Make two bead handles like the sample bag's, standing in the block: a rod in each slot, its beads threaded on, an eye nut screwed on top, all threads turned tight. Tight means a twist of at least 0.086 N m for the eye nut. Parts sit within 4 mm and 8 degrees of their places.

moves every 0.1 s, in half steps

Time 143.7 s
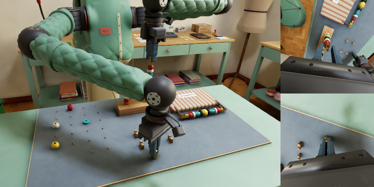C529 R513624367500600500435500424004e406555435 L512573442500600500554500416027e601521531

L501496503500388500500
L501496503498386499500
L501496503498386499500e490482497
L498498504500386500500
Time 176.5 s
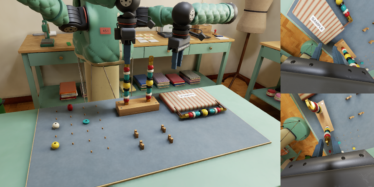C529 R489573434500600500515500401027e365493453 L542585457500600500440500420034e622537554

hold
R499498502500454500500e508518489
R499498502500408500500
R499498502500386500500
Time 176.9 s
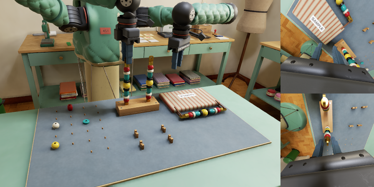C529 R489573434500600500554500416027e365496452 L542585457500600500440500420034e622537554

R497498501500386500500e505542478
R499498502500386500500
R499496502500390500500
R499496502500386500500e506542481
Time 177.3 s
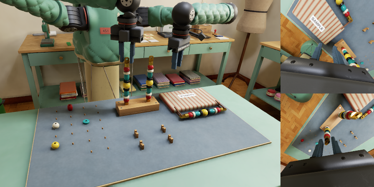C529 R489573434500600500599500485027e363504449 L542585457500600500440500420034e622537554

R498498504500388500500
R501498503500388500500e509534484
R499498502500386500500
R499496502500388500500e508532486
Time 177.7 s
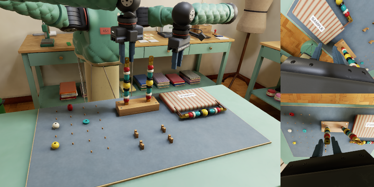C529 R489573434500600500584500554027e363510447 L542585457500600500440500420034e622537554

R498498504500386500500
R501498503500388500500e510534485
R501498503500390500500
R499496502500386500500e508528489
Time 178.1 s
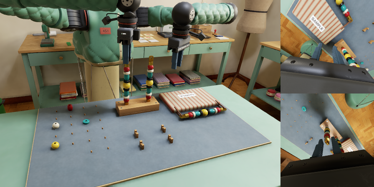C529 R489573434500600500506500600027e363516445 L542585457500600500440500420034e622537554

R499498502500386500500
R499496502500386500500
R498498504500388500500e508530489
R501498503500388500500
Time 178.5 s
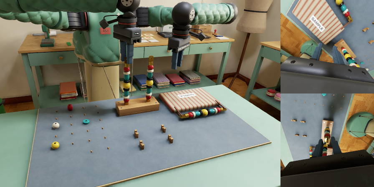C529 R488573434500600500430500572027e362521443 L542585457500600500440500420034e622537554

R501498503500388500500e512524491
R499498502500388500500
R499496502500390500500
R501498503502386501500e510528490
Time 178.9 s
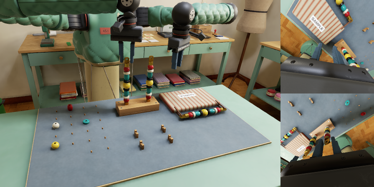C529 R489573434500600500400500497027e362526442 L542585457500600500440500420034e622537554

R499498502500386500500
R499496502500388500500e511522492
R498498504499386502500
R501496503500388500500
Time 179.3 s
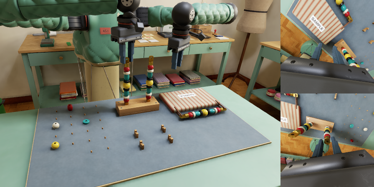C529 R488573434500600500435500424027e363529441 L542585457500600500440500420034e622537554

R501498503500396500473e511522492
R499498502500432500500
R498496504500474500500
hold
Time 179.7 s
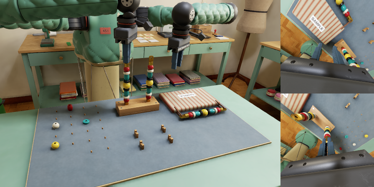C529 R488573434500600500472500404004e363532440 L542585457500600500440500420034e622537554

hold
hold
hold
R501498503500546500504
R501498503500592500500e512490500
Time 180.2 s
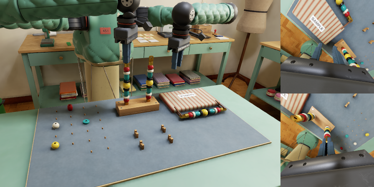C529 R488573434500600500459500409004e363531440 L542585457500600500440500420034e622537554

R501498503500610500500
R499498502500612500500
R499498502500614500500e506488501
R499498502500612500500
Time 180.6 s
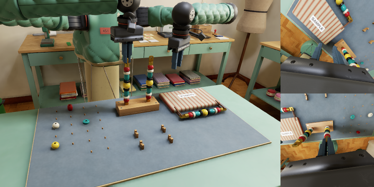C529 R489573434500600500406500467004e363528441 L542585457500600500440500420034e622537554

R499498502500614500500
R499498502500612500500e511484501
R498498504500614500500
R500498504499614502500
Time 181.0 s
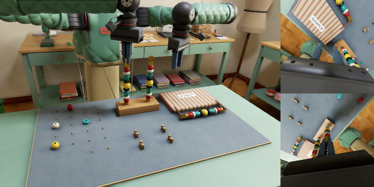C529 R488573434500600500412500548004e362523443 L542585457500600500440500420034e622537554

R501498503499614502500e511484501
R499498502500614500500
R499498502498612499500e510482503
R499498502500612500500
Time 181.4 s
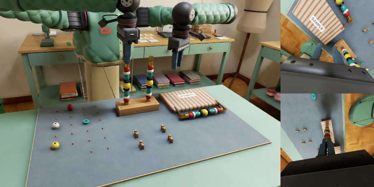C529 R489573434500600500476500597004e362518444 L542585457500600500440500420034e622537554

R499498502500614500500e511478504
R499498502500612500500
R498498504499612502500
R498498504499612502500e514480503
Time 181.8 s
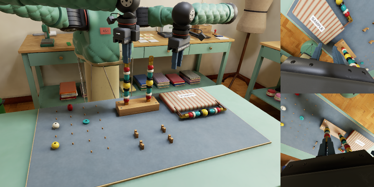C529 R489573434500600500557500582004e362513446 L542585457500600500440500420034e622537554

R499498502500612500500
R499498502500612500500e516478504
R499498502500614500500
R499498502500614500500
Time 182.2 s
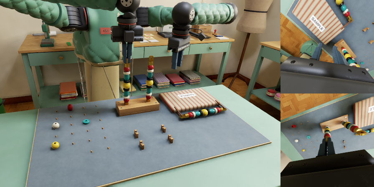C529 R489573434500600500599500515004e363507448 L542585457500600500440500420034e622537554

R499498502500614500500e517474507
R501498503500612500500
R500498504500614500500
R500498504500612500500e518474508
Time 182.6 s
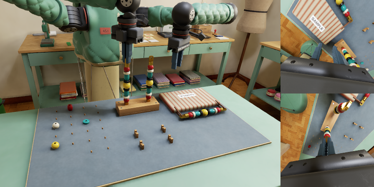C529 R489573434500600500577500437004e364501450 L542585457500600500440500420034e622537554

R499498502500614500500
R499498502500606500523
R499496502500566500500
R499496502500526500500
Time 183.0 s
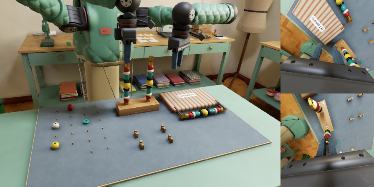C529 R489573434500600500518500402021e365494453 L542585457500600500440500420034e622537554

R499498502500506500500
hold
hold
hold
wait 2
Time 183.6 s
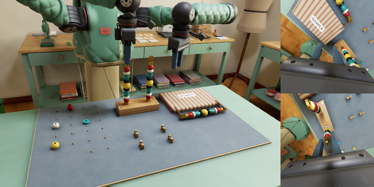C529 R489573434500600500515500401027e365494453 L542585457500600500440500420034e622537554

R499496502500454500500e507518488
R499496502500408500500
R499498502500388500500
R499498502500388500500e504540480
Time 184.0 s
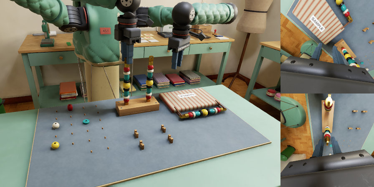C529 R489573434500600500563500423027e364499451 L542585457500600500440500420034e622537554

R499498502500386500500
R498496504500388500500
R498498504500386500500e505538482
R499498502500388500500
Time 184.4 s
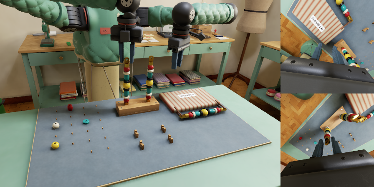C529 R488573434500600500600500495027e363506448 L542585457500600500440500420034e622537554

R501498503500386500500
R499498502500386500500e509536484
R499498502500388500500
R499496502500386500500e508532486
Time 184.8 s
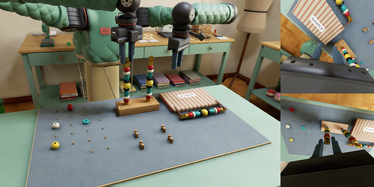C529 R489573434500600500571500571027e363512446 L542585457500600500440500420034e622537554

R499498502500388500500
R499496502500386500500e509530487
R498498504500388500500
R501498503500386500500e508530489
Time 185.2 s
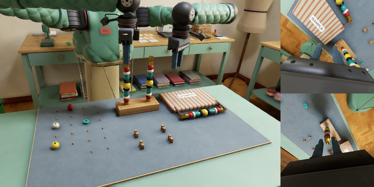C529 R488573434500600500496500600027e362517444 L542585457500600500440500420034e622537554

R501498503500388500500
R501496503500388500500e510528490
R499496502500388500500
R499498502500386500500e510528490
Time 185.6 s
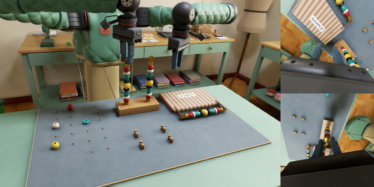C529 R489573434500600500423500564027e362522443 L542585457500600500440500420034e622537554

R499498502500388500500
R500496504500390500500
R500498504500388500500e514522492
R499498502499388502500
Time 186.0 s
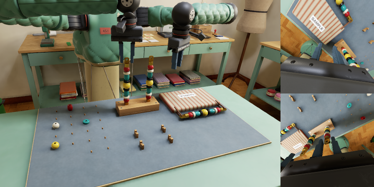C529 R489573434500600500401500486027e363527442 L542585457500600500440500420034e622537554

R499498502499386502500
R499498502500386500500e514526492
R499496502500386500500
R499496502500394500473
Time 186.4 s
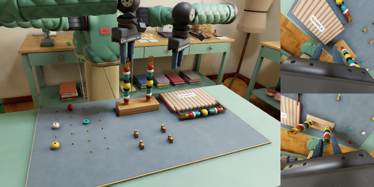C529 R488573434500600500444500417027e363531441 L542585457500600500440500420034e622537554

R501498503500432500500
R501498503500472500500
hold
hold
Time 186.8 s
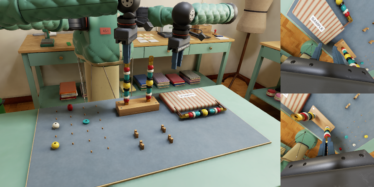C529 R489573434500600500472500404004e363533440 L542585457500600500440500420034e622537554

hold
hold
R499496502500542500506e507492499
R499496502500582500500
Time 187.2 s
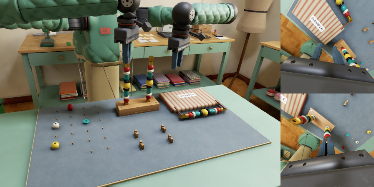C529 R489573434500600500452500412004e363532440 L542585457500600500440500420034e622537554

R499496502500598500500
R500496504500598500500e509490500
R498496504500600500500
R499496502500598500500e509488500
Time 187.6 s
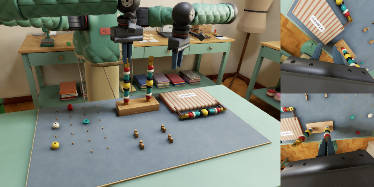C529 R488573434500600500406500466004e363528441 L542585457500600500440500420034e622537554

R499496502500600500500
R501496503500598500500e509488500
R501496503500600500500
R499496502500598500500
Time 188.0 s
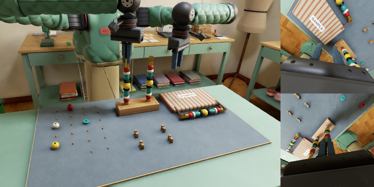C529 R489573434500600500407500537004e363525442 L542585457500600500440500420034e622537554

R498496504500602500500e506486501
R498496504500598500500
R501496503500588500500
R499496502500580500500e511488501
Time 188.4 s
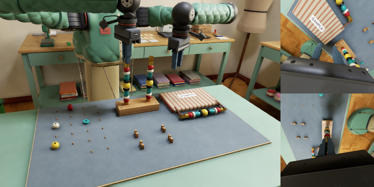C529 R489573434500600500451500587005e362521443 L542585457500600500440500420034e622537554

R499496502500572500500
R499496502500560500506
R501496503500550500506
R498496504500540500506
